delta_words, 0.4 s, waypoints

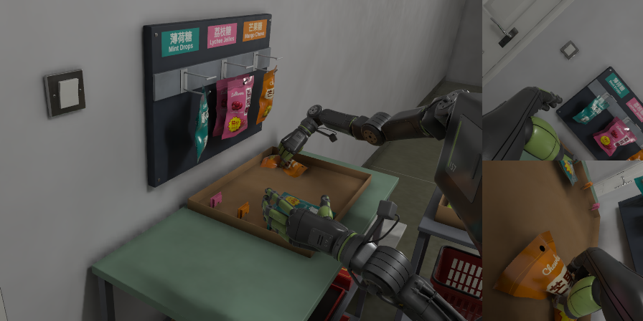R 213 680 1495, -36 91 22, -51 1 -86, 11, tips 15 31 124, 15 70 125, 7 44 67, -10 41 60, -21 40 55. L 138 409 736, -14 -2 99, 99 10 14, 96, tips 15 12 123, 21 -106 124, 4 -106 125, -13 -107 122, -28 -104 102. Base. Camera 699, 3 41 91, 100 -6 0

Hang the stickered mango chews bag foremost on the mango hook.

R up 10 away 1 tipaway 0 close 1t500500500i500499500m500500503r500500503l500499503 L left 1 away 1 tipaway 0 B500500500
